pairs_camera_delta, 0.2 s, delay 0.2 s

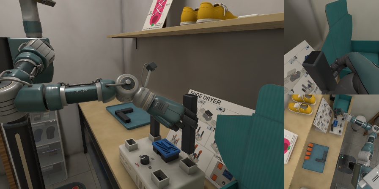R 147 84 549, 66 49 57, 56 18 -81, 34, tips 15 21 125, 23 69 126, 7 70 126, -10 43 56, -22 42 51. Base. Camera 497, -1 -96 -30

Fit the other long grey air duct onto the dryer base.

position x=+3 y=+31 z=-13 rotation rx=+3.6 ry=+4.8 rz=+4.1 grip=-15 thumb thumb_x=+2 thumb_y=+18 thumb_z=-4 index index_x=-1 index_y=-10 index_z=-2 middle middle_x=-1 middle_y=-7 middle_z=-2 ring ring_x=+0 ring_y=+0 ring_z=+0 little little_x=+0 little_y=+0 little_z=+0 | base forward=+0 left=+0 turn_left=+0.0
